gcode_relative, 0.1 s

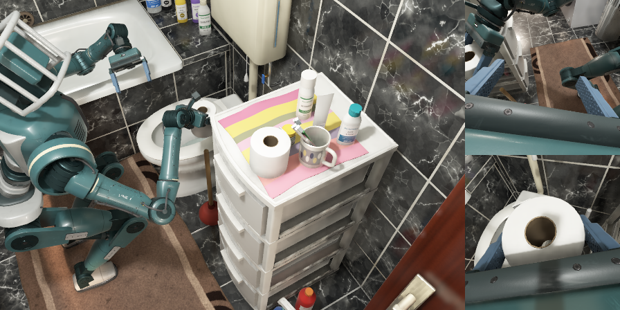R 563 -79 736, 69 43 -59, 53 -85 0, 100. L 366 77 843, -12 -86 -49, -93 27 -25, 110. Camera 147 -1082 1844, 29 55 -78, 88 -48 -1

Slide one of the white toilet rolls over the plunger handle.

T1 G91 G1 X0.0 Y0.2 Z-8.2 A0.0 B0.0 C0.0 S99.3
T2 G91 G1 X-0.1 Y0.1 Z-8.1
